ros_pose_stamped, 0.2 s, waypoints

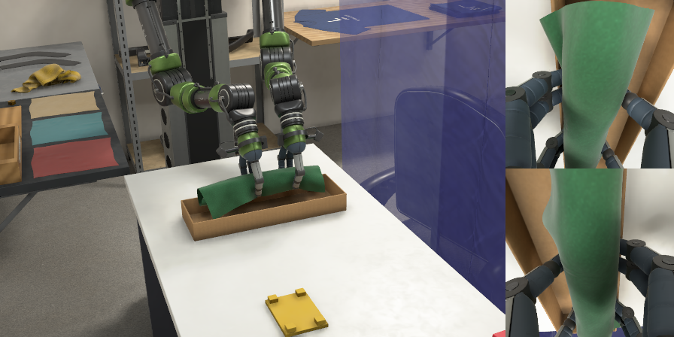R 654 -118 855, 1 7 -100, -99 12 0, 41, tips 0 -28 145, 12 29 147, -12 30 147. L 667 -15 856, -1 -7 -100, 99 -12 0, 43, tips 0 30 145, 12 -30 146, -12 -31 146. Base. Camera 2054 -730 1604, -83 36 -42, 42 91 -5
right_pose: {position: {x: 0.6540, y: -0.1177, z: 0.8552}, orientation: {x: -0.663, y: 0.748, z: 0.024, w: 0.026}}
right_gripper: {position: 0.0405}
right_thumb: {thumb_x: 0.0000, thumb_y: -0.0284, thumb_z: 0.1451}
right_index: {index_x: 0.0115, index_y: 0.0286, index_z: 0.1468}
right_middle: {middle_x: -0.0115, middle_y: 0.0299, middle_z: 0.1468}
left_pose: {position: {x: 0.6667, y: -0.0149, z: 0.8562}, orientation: {x: 0.748, y: 0.663, z: -0.025, w: 0.022}}
left_gripper: {position: 0.0433}
left_thumb: {thumb_x: 0.0000, thumb_y: 0.0302, thumb_z: 0.1449}
left_index: {index_x: 0.0115, index_y: -0.0298, index_z: 0.1465}
left_middle: {middle_x: -0.0115, middle_y: -0.0307, middle_z: 0.1464}
base: {forward: 0.0000, left: 0.0000, turn_left: 0.000}

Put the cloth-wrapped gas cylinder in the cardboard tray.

right_pose: {position: {x: 0.6734, y: -0.1202, z: 0.8415}, orientation: {x: -0.663, y: 0.748, z: 0.022, w: 0.028}}
right_gripper: {position: 0.0258}
right_thumb: {thumb_x: 0.0000, thumb_y: -0.0179, thumb_z: 0.1430}
right_index: {index_x: 0.0115, index_y: 0.0204, index_z: 0.1451}
right_middle: {middle_x: -0.0115, middle_y: 0.0206, middle_z: 0.1453}
left_pose: {position: {x: 0.6869, y: -0.0176, z: 0.8421}, orientation: {x: 0.747, y: 0.664, z: -0.023, w: 0.024}}
left_gripper: {position: 0.0285}
left_thumb: {thumb_x: 0.0000, thumb_y: 0.0201, thumb_z: 0.1426}
left_index: {index_x: 0.0115, index_y: -0.0214, index_z: 0.1446}
left_middle: {middle_x: -0.0115, middle_y: -0.0223, middle_z: 0.1448}
